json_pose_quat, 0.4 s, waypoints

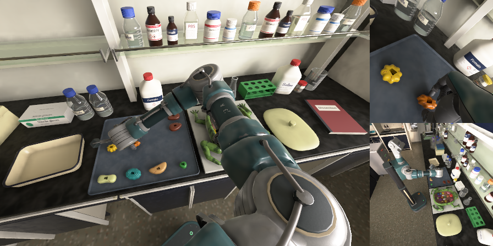R 553 -82 23, -1 -1 -100, 92 -39 0, 18, tips 15 23 124, 15 69 125, 7 43 74, -10 40 66, -21 39 59. Base. Head -38 49. Camera 115 -51 602, 51 -40 -76, -61 -79 0
{"arm": {"position": [0.553, -0.082, 0.023], "rotation": [0.003, 0.833, 0.553, -0.005], "gripper": 0.018, "thumb": [0.015, 0.023, 0.124], "index": [0.015, 0.069, 0.125], "middle": [0.007, 0.043, 0.074], "ring": [-0.010, 0.040, 0.066], "little": [-0.021, 0.039, 0.059]}, "base": [0.000, 0.000, 0.000], "head": [-0.662, 0.861]}

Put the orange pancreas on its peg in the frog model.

{"arm": {"position": [0.553, -0.083, 0.020], "rotation": [0.004, 0.830, 0.558, -0.003], "gripper": 0.015, "thumb": [0.015, 0.026, 0.123], "index": [0.016, 0.065, 0.125], "middle": [0.007, 0.043, 0.073], "little": [-0.022, 0.039, 0.059]}, "base": [0.000, 0.000, -0.001], "head": [-0.659, 0.861]}
